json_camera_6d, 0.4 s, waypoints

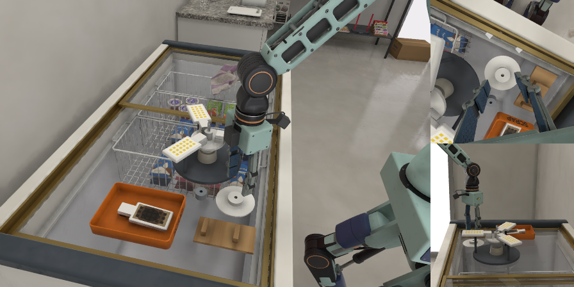R 61 88 735, -6 78 62, 48 57 -67, 58. Base. Camera 605, 6 -78 -62
{"arm": {"position": [0.061, 0.088, 0.735], "rotation": [0.875, -0.259, 0.409, 0.480, 0.569, -0.667], "gripper": 0.058}, "base": [0.000, 0.000, 0.000]}

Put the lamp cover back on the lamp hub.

{"arm": {"position": [0.055, 0.131, 0.769], "rotation": [0.875, -0.259, 0.409, 0.481, 0.568, -0.668], "gripper": 0.058}, "base": [0.000, 0.000, 0.000]}
